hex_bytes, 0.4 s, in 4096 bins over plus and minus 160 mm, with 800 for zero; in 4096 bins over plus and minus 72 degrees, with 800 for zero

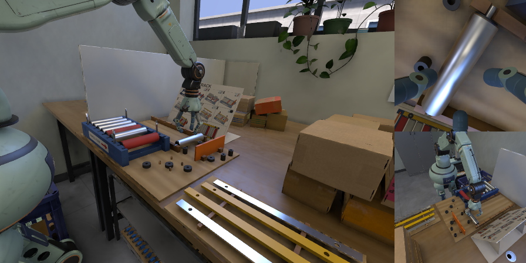R -18 276 777, -1 100 -1, -73 0 68, 56, tips 0 -36 147, 31 18 147, -31 18 146. Base. Camera 1108, 2 34 94, 100 -6 0

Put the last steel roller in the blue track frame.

7F07FC9618008008009AF800800800800800800800800800800800800
